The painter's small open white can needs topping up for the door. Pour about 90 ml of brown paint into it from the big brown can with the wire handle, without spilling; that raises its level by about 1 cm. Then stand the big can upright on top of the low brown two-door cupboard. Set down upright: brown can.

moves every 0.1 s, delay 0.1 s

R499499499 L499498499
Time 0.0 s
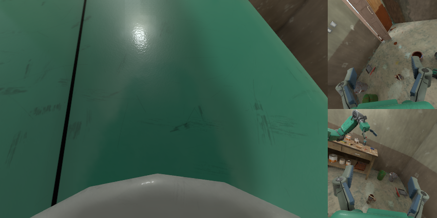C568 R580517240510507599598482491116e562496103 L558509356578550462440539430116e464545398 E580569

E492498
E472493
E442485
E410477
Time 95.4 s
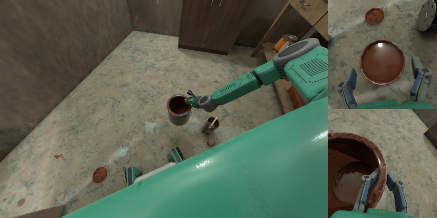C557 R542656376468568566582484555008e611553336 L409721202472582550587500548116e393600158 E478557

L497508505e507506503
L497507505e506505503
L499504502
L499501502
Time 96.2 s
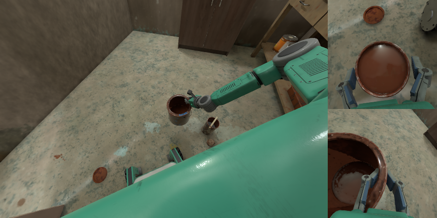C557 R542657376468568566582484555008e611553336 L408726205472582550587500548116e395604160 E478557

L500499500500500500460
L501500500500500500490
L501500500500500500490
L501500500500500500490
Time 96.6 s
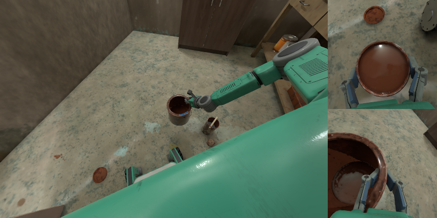C557 R542657376468568566582484555008e611553336 L407726205472582550587500549105e395603160 E478557

hold
hold
hold
hold
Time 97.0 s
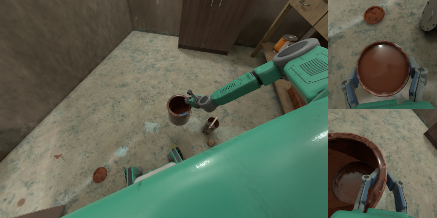C557 R542657376468568566582484555008e611553336 L407726205472582550587500549105e395603160 E478557

L497500499500499500500
L492500497
L487500495500498500500
L482500492500497500500
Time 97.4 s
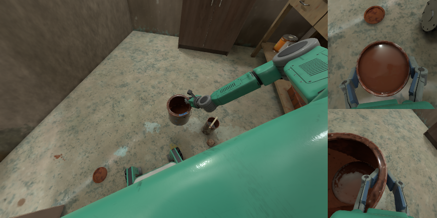C557 R542657376468568566582484555008e611553336 L407726204472582550587500549105e395603160 E478557

L482500492500497499500
L481501492500497500500
L481501492500497500500
L481501491
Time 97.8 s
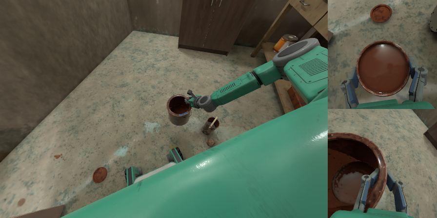C557 R542657376468568566582484555008e611553336 L400726202470582549585500552105e392602160 E478557

L480501491500498500500e496497497
L481501491500497500500
L481501491500497500500
L480501490500497501500
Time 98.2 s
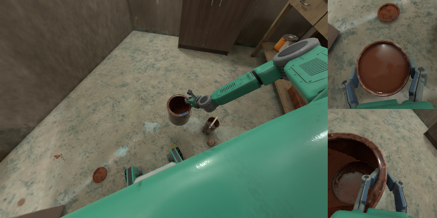C557 R541656376468568566582484556008e611553336 L394725199469582548583499555105e390600159 E478557

L481501491500496500500
L482501490500496500500
L481501490500496500500
L482501490500496500500
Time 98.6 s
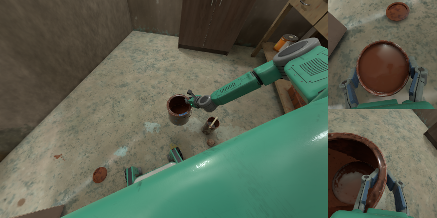C557 R541656376468568566582484555008e611553336 L387725195466582546581500559105e388599159 E478557

L484501491500496501500
L488501493500496500500
L492501495
hold
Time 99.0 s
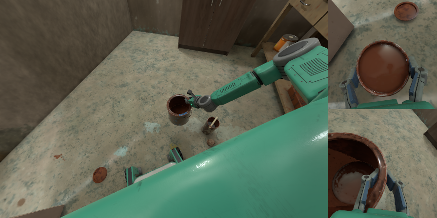C557 R541656376468568566582484555008e611553336 L382725193464582544577500564105e387598159 E478557

hold
L494501496501499500500
L490501494501497500500
L486501491500496501500e502499498
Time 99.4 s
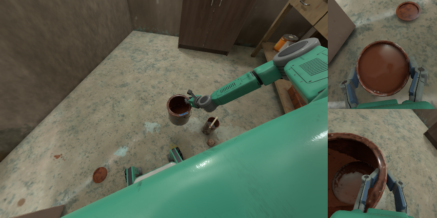C557 R541656376468568566582484555008e611553336 L381725192463582544577499564105e387598159 E478557

L485501491500496500500e502500498
L484501489500495500500
L482502488500494500500
L482501487500493500500
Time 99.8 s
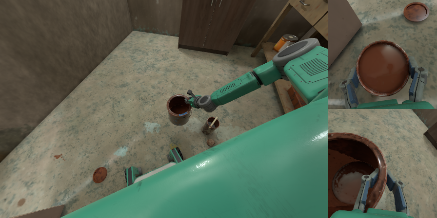C557 R541657376468568566582484555008e611553336 L376725189460582542573500569105e387598159 E478557

L480502486500492500500
L481502486500492500500
L482502486500491500500
L481502484500490500500
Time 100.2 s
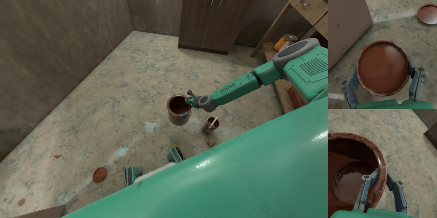C557 R541657376468568566582484555008e611553336 L369725184456582537565499576105e386597159 E478557

L482502484500490500500
L483502483500489500500
L484502483500488500500e504501497
L485502482500488500500
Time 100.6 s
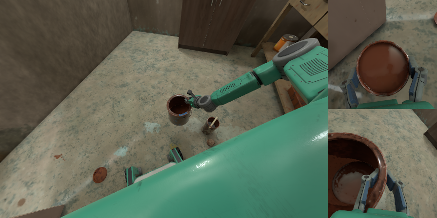C557 R541657376468568566582484555008e611553336 L362725179451582531552500585105e386597159 E478557

L486502482500488500500
L486502482500487500500
L487502482500486500500
L489502482500486500500
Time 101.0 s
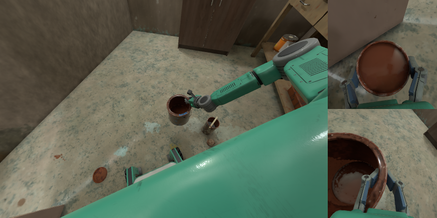C557 R541656376468568566582484556008e611553336 L356725173446582521536500593105e387597158 E478557

L490502482500487500500
L491502483501488500500
L492502483501488499500
L493502483500489499500
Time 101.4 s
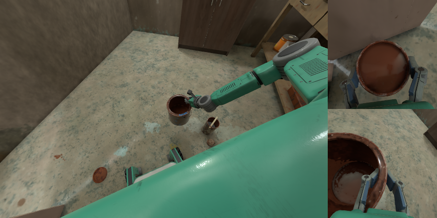C557 R541656376468568566582484555008e611553336 L352725167443581510517500598105e388597158 E478557

L494502484500489499500
L494502485500489500500
L494502484501490500500
L495502484501490500500
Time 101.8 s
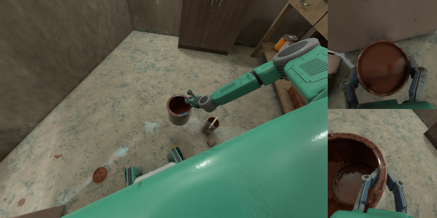C557 R541656376468568566582484555008e611553336 L349726161442582501501500600105e388597158 E478557

L496502484500490500500
L497502485500491499500
L497502484501492499500
L497502483501492500500
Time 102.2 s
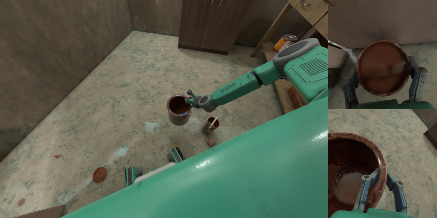C557 R541656376468568566582484555008e611553336 L347726156443582493487500599105e388598158 E478557

L497502483500493500500
L498502484500494500500
L498502484500495500500
L498502484501495500500
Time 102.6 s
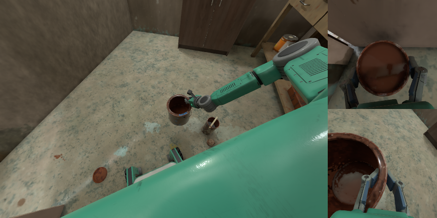C557 R542656376468568566582484555008e611553336 L346726150444582487478500597105e388598158 E478557

L499502484501495500500
L500502483
L500502483500497499500
L499502483
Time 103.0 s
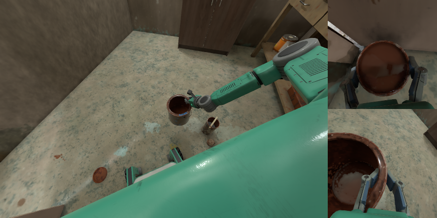C557 R542657376468568566582484555008e611553336 L345725144445582484472499596105e391599157 E478557

L500502484500498500500
L501502485500498500500
L501501487499498500500
L501501492
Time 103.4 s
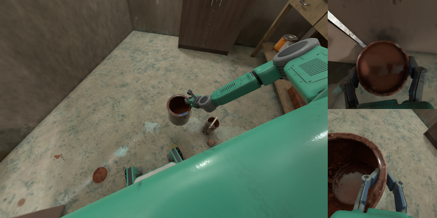C557 R542656376468568566582484555008e611553336 L344726139445582482469500595105e394600155 E478557

hold
hold
hold
hold
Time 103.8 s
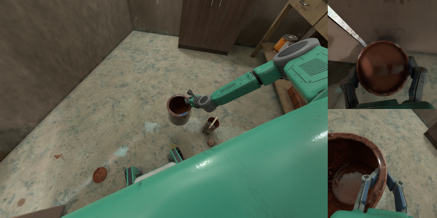C557 R542656376468568566582484555008e611553336 L344726137445582481468500595105e395600155 E478557

hold
hold
hold
hold
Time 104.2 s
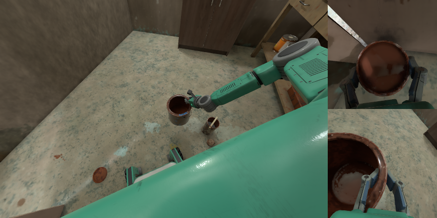C557 R542656376468568566582484555008e611553336 L344726137445582481468500595105e395600155 E478557

L500501497500500499511
hold
hold
hold
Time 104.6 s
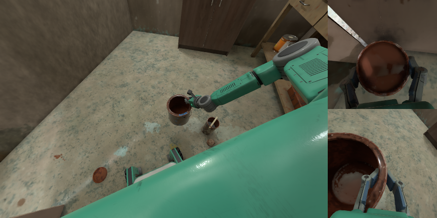C557 R542656376468568566582484555008e611553336 L344726137446582482468500595105e395600155 E478557

hold
hold
L502497501501500500500
L505492502
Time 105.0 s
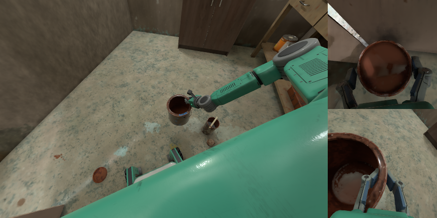C557 R542656376468568566582484555008e611553336 L345726137446582481468501595116e395600156 E478557

L508488502
L510486503e487481488
L511485504500500501500e484482491
L510485505e486483493
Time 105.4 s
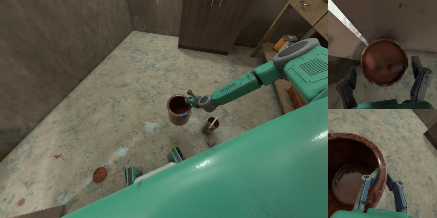C557 R542656376468568567582484555008e611553336 L348721138446582482468500595116e391594150 E478557

L513486509500500501500
L516483513500501502500
L521482520500501503500e487486498
L524481526499501504500e487490501
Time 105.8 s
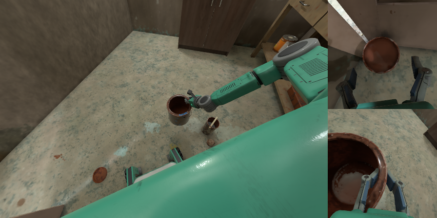C557 R542656376468568567582484555008e611553336 L354715142444581482468500595116e386586147 E478557

L526480530499501505500e494494500
L528479530499501505500e499497498
L528480530499502505500e502500498
L527481531499502505500e505504499
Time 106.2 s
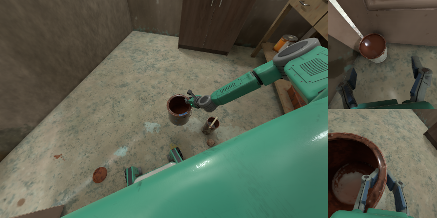C557 R542656376468568567582484555008e611553336 L365706154439577481470500595116e383583147 E478557

L527481531499501505500e502506504
L526481531499501505500e500509508
L522483527499501505500
L517488520499501504500
